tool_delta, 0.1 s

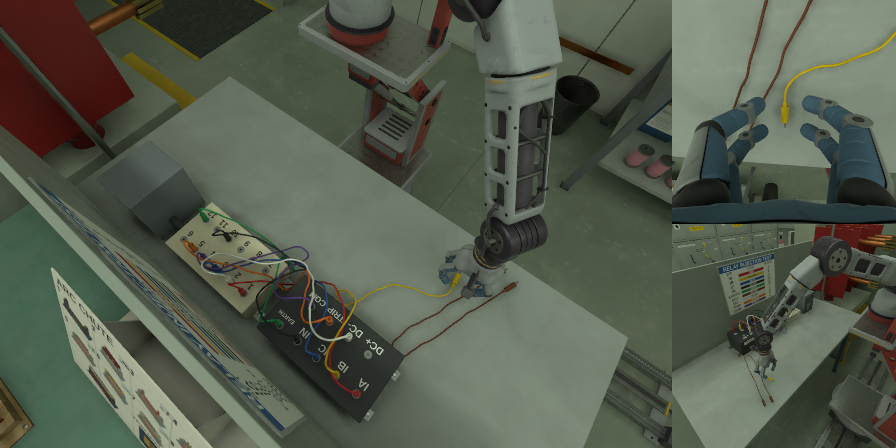R 301 763 244, 0 100 0, -85 0 53, 40, tips 18 -28 147, 18 28 147, -18 28 146, -18 -28 146. Base. Camera 830, 1 89 45, 100 -1 0

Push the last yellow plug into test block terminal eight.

R499498517500500499501i500500500m500501500r500500501
